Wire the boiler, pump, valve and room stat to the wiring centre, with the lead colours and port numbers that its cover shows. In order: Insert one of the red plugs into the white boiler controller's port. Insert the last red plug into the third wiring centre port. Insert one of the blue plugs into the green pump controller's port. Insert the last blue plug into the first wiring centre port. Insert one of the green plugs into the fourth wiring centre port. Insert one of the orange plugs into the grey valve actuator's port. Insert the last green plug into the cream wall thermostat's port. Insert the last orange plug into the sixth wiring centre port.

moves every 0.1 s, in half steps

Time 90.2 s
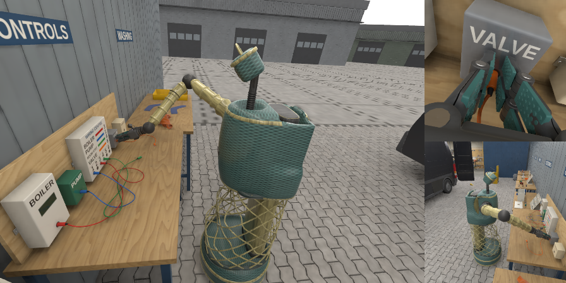C528 R338668562408537489488500599016e458572636

hold
hold
hold
R501500497
hold
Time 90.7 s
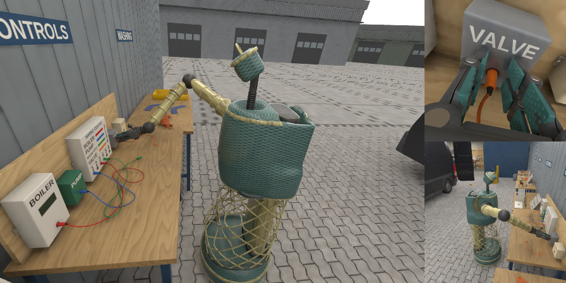C528 R339668562408538489488500599030e458572636

hold
hold
R514490501e509488504
R531478497e520480509
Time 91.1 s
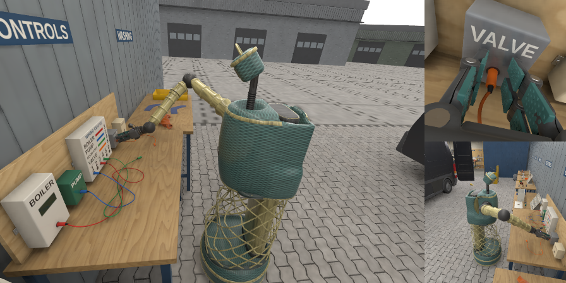C528 R341667562408538489488500599030e459571636

R554466488e531472516
R572462480e535468516
R577466465500506500500
R571476455499512498500
